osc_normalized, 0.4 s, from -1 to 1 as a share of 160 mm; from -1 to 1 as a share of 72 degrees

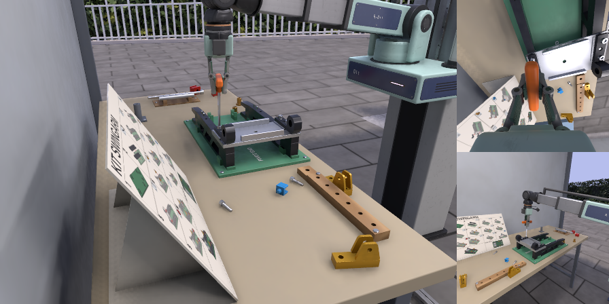R 751 132 1008, 3 1 -100, -96 26 -3, 16. Base. Camera 1010 989 1237, -28 -86 -43, -95 32 -3

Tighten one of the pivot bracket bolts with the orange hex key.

[-0.003, 0.001, -0.001, 0.003, 0.003, -0.098, 1.00, 0.000, 0.000, 0.000]
